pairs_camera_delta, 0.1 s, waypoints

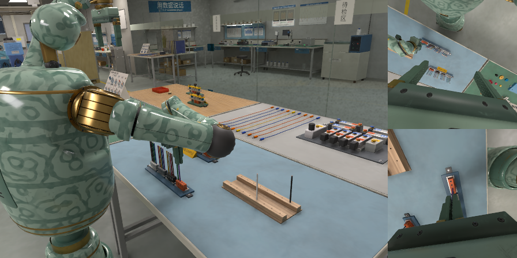R -58 122 1075, 7 94 34, -81 25 -52, 4. L -316 -322 1056, 6 94 34, -75 -18 64, 110. Base. Camera 1405, -6 -94 -34

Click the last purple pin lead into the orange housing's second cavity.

R: position x=+0 y=+6 z=+2 rotation rx=-0.6 ry=+0.0 rz=+0.1 grip=-4 | L: position x=+1 y=+0 z=+1 rotation rx=-0.1 ry=-0.1 rz=+0.3 | base forward=+0 left=+1 turn_left=+0.0
